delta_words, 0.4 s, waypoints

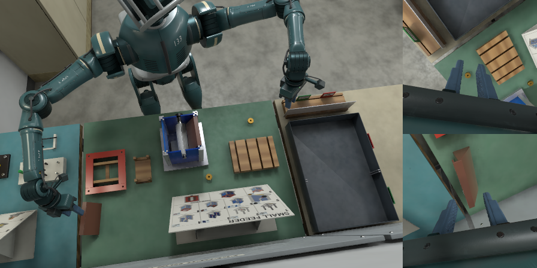R -483 1070 89, 24 94 -25, 97 -24 3, 46. L 338 935 485, 16 97 -18, -64 -4 -77, 24. Base. Camera 1209, 0 93 36, 100 0 0

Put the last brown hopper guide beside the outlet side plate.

R left 10 down 3 near 7 tipright 1 L right 0 B500500500
